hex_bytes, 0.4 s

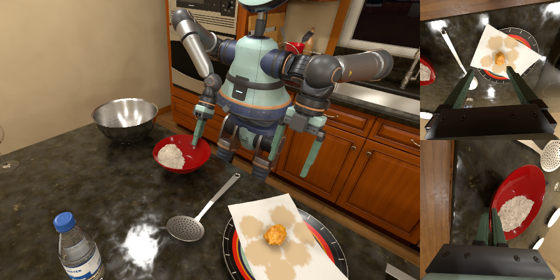R -35 504 738, -25 87 -42, -46 -49 -74, 5. L 209 370 462, -15 98 -15, 74 1 -68, 77. Camera 576, 2 55 83, 100 -4 0

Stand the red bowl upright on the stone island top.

808763914800800800FEE6F2A0A97A81A78380509A
